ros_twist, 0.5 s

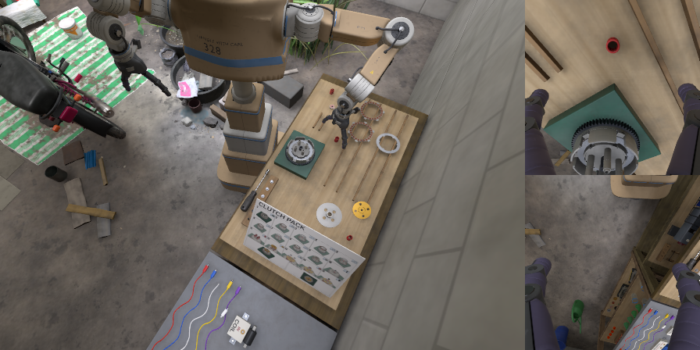R 340 -227 1274, 0 0 -100, 0 100 0, 126, tips 0 -74 146, 0 74 147. L 195 467 948, 1 -2 -100, 77 64 -1, 126, tips 0 78 144, 0 -77 145. Base. Camera 861 304 1961, -37 -11 -92, -19 98 -4

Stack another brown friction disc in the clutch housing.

right_twist: {linear: {x: 0.000, y: 0.000, z: 0.000}, angular: {x: 0.00, y: 0.00, z: 0.00}}
right_gripper: {position: 0.126}
right_thumb: {thumb_x: 0.000, thumb_y: 0.000, thumb_z: 0.000}
right_index: {index_x: 0.000, index_y: 0.000, index_z: 0.000}
left_twist: {linear: {x: -0.120, y: 0.196, z: -0.054}, angular: {x: 0.03, y: 0.02, z: 0.01}}
left_gripper: {position: 0.126}
left_thumb: {thumb_x: 0.000, thumb_y: 0.000, thumb_z: 0.000}
left_index: {index_x: 0.000, index_y: 0.000, index_z: 0.000}
cmd_vel: {linear: {x: 0.000, y: 0.000}, angular: {z: 0.000}}
